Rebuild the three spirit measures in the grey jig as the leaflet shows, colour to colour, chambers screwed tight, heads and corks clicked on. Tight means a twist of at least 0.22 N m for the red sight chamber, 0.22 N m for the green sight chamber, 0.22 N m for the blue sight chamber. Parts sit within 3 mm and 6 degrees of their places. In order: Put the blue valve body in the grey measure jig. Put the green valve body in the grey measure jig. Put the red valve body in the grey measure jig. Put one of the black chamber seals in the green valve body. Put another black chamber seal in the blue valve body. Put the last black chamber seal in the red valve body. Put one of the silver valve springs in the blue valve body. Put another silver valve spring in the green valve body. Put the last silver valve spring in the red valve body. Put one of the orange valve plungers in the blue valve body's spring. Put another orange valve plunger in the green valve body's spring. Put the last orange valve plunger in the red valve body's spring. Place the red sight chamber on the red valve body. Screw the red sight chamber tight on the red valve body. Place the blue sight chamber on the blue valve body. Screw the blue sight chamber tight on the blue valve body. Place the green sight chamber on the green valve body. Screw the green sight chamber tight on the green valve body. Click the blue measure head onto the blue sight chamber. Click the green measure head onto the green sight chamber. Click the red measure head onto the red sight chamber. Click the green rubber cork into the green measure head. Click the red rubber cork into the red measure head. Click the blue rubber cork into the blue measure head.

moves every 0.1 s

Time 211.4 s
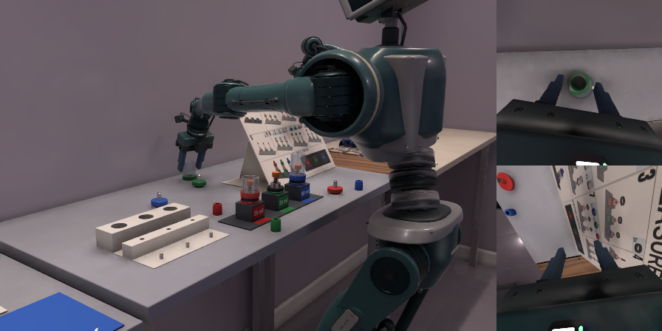C513 R550553669500600500420500560054e620522670 L448597644476593529579501561058e486533558

L500500500
L500500499500500500460
L500500500500500500460
L500500500500500500460
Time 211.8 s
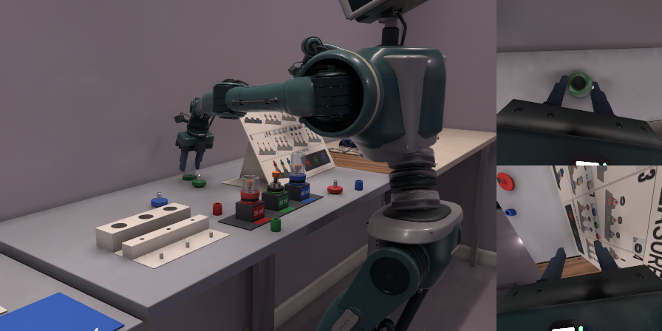C513 R550553669500600500420500560054e620522670 L448597644476593529579501561042e486533558

L500500500500500500460
L500500500500500500490
L500500500500500500490
L500500500500500500490
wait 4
L500494500
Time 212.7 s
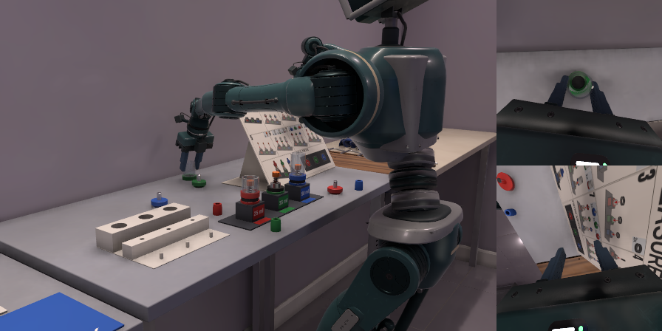C513 R550553669500600500420500560054e620522670 L448597644476593529579501561041e486533558

L500488499
L499481494500499500500
L499478488500497500500
L497475476500493500500
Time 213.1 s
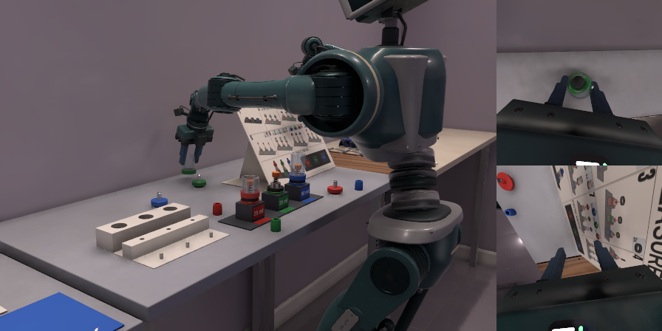C513 R550553669500600500420500560054e620522670 L448590641476593529578501563041e481528554

L496474464500489499500
L499474453500486499500
L505477449500484499500e477470456
L516480449500483500500e483471459
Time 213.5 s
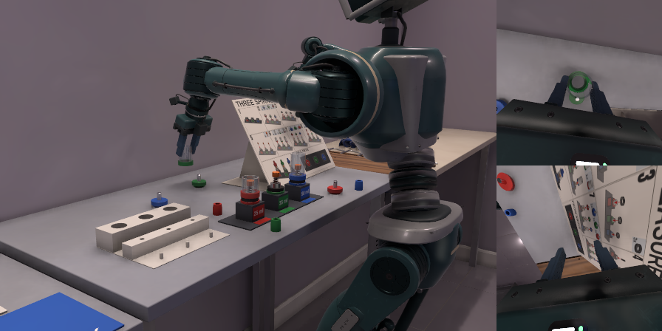C513 R550553669500600500420500560054e620522670 L448579624471592525565500576041e470517537

L527483453499482499500
L535486457499482499500
L540489459499483499500
L543491462499483500500
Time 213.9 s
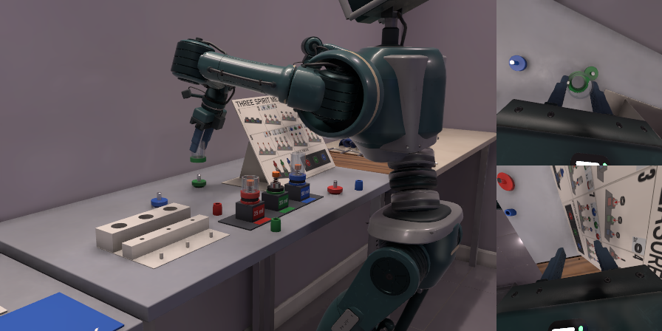C513 R550553669500600500420500560054e620522670 L462573606466592517544499590041e467508524

L544491464499483500500
L546491465499482499500
L546492465500482499500
L546492465500483500500
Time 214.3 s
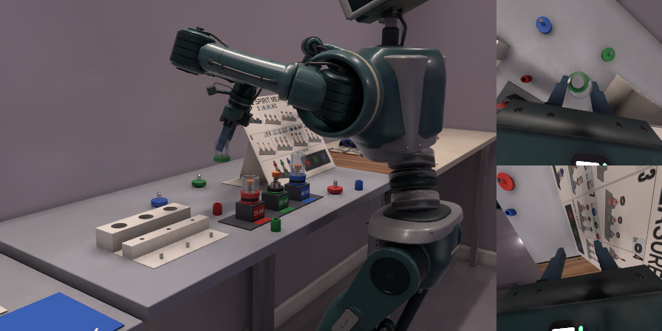C513 R550553669500600500420500560054e620522670 L480569591463592509521499598041e467503521

L547492464499483500500e506486506
L546493465499483499500e508486510
L545494466499483499500
L542495469499486499500
